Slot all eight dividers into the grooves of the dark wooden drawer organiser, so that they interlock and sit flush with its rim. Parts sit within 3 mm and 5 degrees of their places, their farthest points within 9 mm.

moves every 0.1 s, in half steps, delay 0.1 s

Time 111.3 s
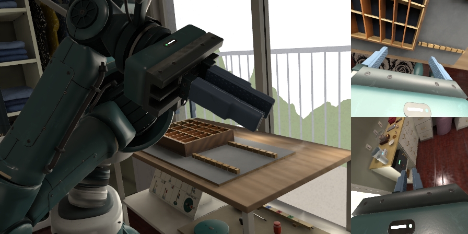C513 R523521329576547455439527426015e436555346 L503577581500600499553499415110e430531593

R500500500500500500540
R500500500500500500540
R500500500500500500540
R500500500500500500540
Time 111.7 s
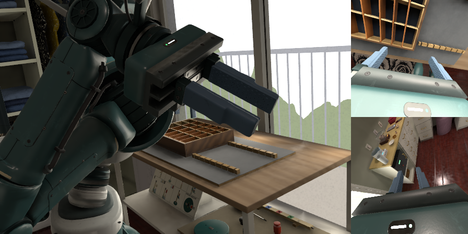C513 R522521329576547455439527426039e436555346 L503577581499600499553499415110e430531593

R500500500500500500540
R500500500500500500540
R500500500500500500540
R500500500500500500540
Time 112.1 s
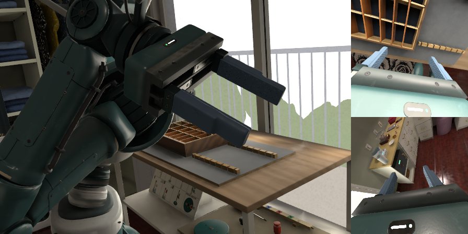C513 R522521329576547455439527426075e436555346 L503577581499600499553499415110e430531593

hold
hold
hold
hold
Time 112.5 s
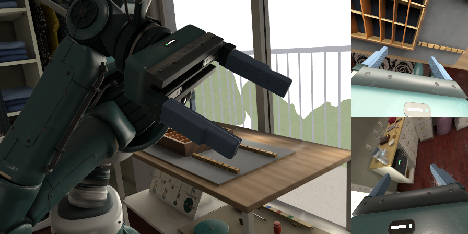C513 R522521329576547455439527426110e436555346 L503577581499600499553499415110e430531593

hold
hold
hold
hold
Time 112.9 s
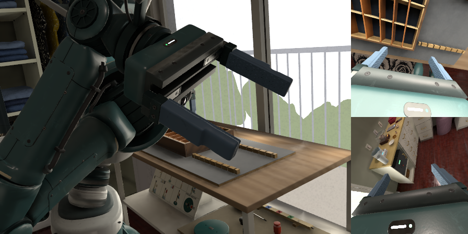C513 R522521329576547455439527426110e436555346 L503577581499600499553499415110e430531593

hold
hold
hold
hold
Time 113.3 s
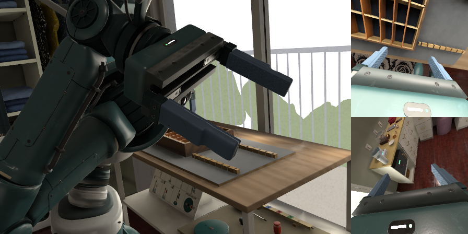C513 R522521329576547455439527426110e436555346 L503577581499600499553499415110e430531593

done
